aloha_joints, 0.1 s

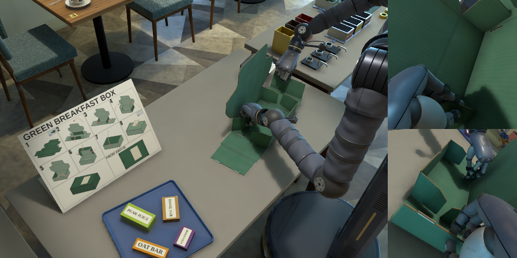R joints 48 58 -87 90 -62 41 94, 412 -222 77, 0 10 -99, 2 99 10, 0, tips 17 33 108, 20 47 106, 6 45 63, -10 43 56, -22 41 51. L joints -5 17 -33 100 7 -33 -13, 443 54 43, 36 0 -93, -66 70 -26, 0, tips 12 -39 123, 24 -50 126, 2 -51 124, -10 -43 56, -22 -42 51. Torso joints 836. Base. Camera 39 1020 1071, 39 -57 -72, -82 -57 0
[-0.082, 0.297, -0.582, 1.747, 0.127, -0.574, -0.226, 0.00, 0.012, -0.039, 0.123, 0.024, -0.050, 0.126, 0.002, -0.051, 0.124, -0.010, -0.043, 0.056, -0.022, -0.042, 0.051, 0.840, 1.008, -1.518, 1.568, -1.077, 0.719, 1.633, 0.00, 0.017, 0.033, 0.108, 0.020, 0.047, 0.106, 0.006, 0.045, 0.063, -0.010, 0.043, 0.056, -0.022, 0.041, 0.051, 0.836, 0.000, 0.000, 0.000]

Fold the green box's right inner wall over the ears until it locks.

[-0.069, 0.301, -0.598, 1.680, 0.149, -0.537, -0.235, 0.00, 0.019, -0.066, 0.111, 0.018, -0.034, 0.118, 0.005, -0.039, 0.117, -0.010, -0.043, 0.056, -0.021, -0.041, 0.051, 0.899, 1.023, -1.533, 1.639, -1.122, 0.726, 1.738, 0.00, 0.019, 0.046, 0.099, 0.023, 0.033, 0.094, 0.006, 0.045, 0.063, -0.010, 0.043, 0.055, -0.022, 0.041, 0.051, 0.835, 0.000, 0.000, 0.000]
